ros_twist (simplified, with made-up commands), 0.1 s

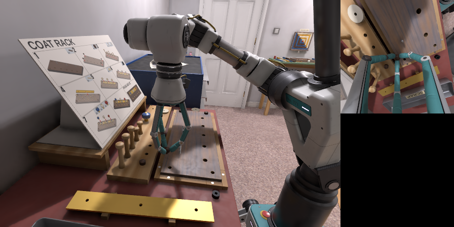R 556 88 61, 0 0 -100, -43 90 0, 13, tips 0 -13 199, 12 6 199, -11 6 200. Base. Camera 551 505 362, 0 -91 -42, -100 -1 3

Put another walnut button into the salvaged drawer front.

twist: {linear: {x: -0.234, y: 0.096, z: 0.017}, angular: {x: 0.01, y: -0.01, z: 0.88}}
gripper: {position: 0.000}
thumb: {thumb_x: 0.000, thumb_y: 0.000, thumb_z: 0.000}
index: {index_x: 0.000, index_y: 0.000, index_z: 0.000}
middle: {middle_x: 0.000, middle_y: 0.000, middle_z: 0.000}
cmd_vel: {linear: {x: 0.000, y: 0.000}, angular: {z: 0.00}}
